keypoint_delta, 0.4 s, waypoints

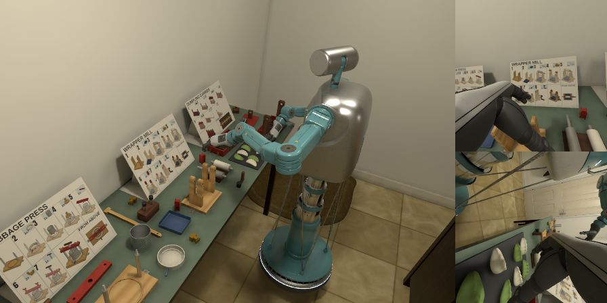R 291 1077 1706, -60 79 13, -21 0 -98, 68, tips 15 -11 123, 15 101 125, 6 44 75. L 13 899 1341, -3 87 50, 100 0 6, 96, tips 15 12 123, 21 -106 124, 4 -106 125. Base. Camera 1175, 4 56 83, 100 -7 0

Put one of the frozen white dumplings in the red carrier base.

R501535500497500479506500523t500515501i500481500m500500500 L500500500t500500500i500500500m500500500
